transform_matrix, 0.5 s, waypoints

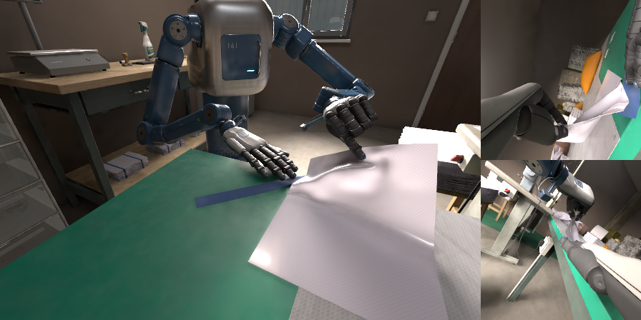R 601 -70 633, 33 15 -93, 84 40 36, 42, tips 79 147 106, 38 204 137, 7 218 145, -25 206 138, -57 175 121. L 820 96 811, 86 4 -51, -41 65 -64, 0, tips 18 -56 178, 24 -73 179, 9 -64 89, -14 -61 80, -31 -59 72. Camera 1182 -333 1062, -83 27 -49, 31 95 0
right matrix: -0.426 0.843 0.329 0.601 0.905 0.397 0.152 -0.070 -0.003 0.362 -0.932 0.633; gripper: 0.042; thumb: 0.079 0.147 0.106; index: 0.038 0.204 0.137; middle: 0.007 0.218 0.145; ring: -0.025 0.206 0.138; little: -0.057 0.175 0.121
left matrix: -0.308 -0.409 0.859 0.820 -0.761 0.648 0.035 0.096 -0.571 -0.643 -0.510 0.811; gripper: 0.000; thumb: 0.018 -0.056 0.178; index: 0.024 -0.073 0.179; middle: 0.009 -0.064 0.089; ring: -0.014 -0.061 0.080; little: -0.031 -0.059 0.072

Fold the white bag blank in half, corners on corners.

right matrix: -0.414 0.850 0.326 0.598 0.910 0.389 0.142 -0.064 -0.006 0.355 -0.935 0.633; gripper: 0.041; index: 0.038 0.203 0.137; middle: 0.007 0.216 0.147; ring: -0.025 0.205 0.138
left matrix: -0.313 -0.396 0.863 0.829 -0.758 0.652 0.025 0.096 -0.573 -0.646 -0.504 0.805; thumb: 0.022 -0.072 0.173; index: 0.026 -0.059 0.174; ring: -0.014 -0.062 0.079; little: -0.030 -0.059 0.072
